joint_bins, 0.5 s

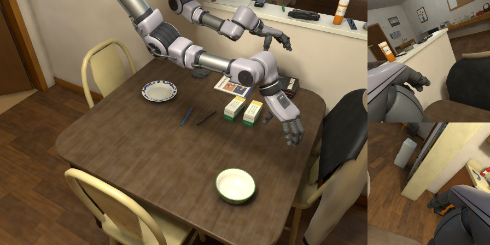R joints 27 -16 66 161 58 -172, 623 -11 1086, 0 0 -100, 100 0 0, 96, tips 15 -12 123, 26 105 124, 5 106 125, -16 106 122, -40 102 103. L joints -23 4 112 -42 -59 83, 363 387 1096, 33 10 -94, -42 -87 -24, 96, tips 15 12 123, 26 -105 124, 5 -106 125, -16 -106 122, -40 -102 103. Torso joints 749. Base. Camera 893 -734 1752, -52 54 -67, 72 69 0

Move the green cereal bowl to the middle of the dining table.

128 128 128 128 128 128 255 128 128 128 128 128 128 128 128 128 128 128 128 128 128 128 128 128 128 128 128 128 255 128 128 128 128 128 128 128 128 128 128 128 128 128 128 128 128 146 90 168
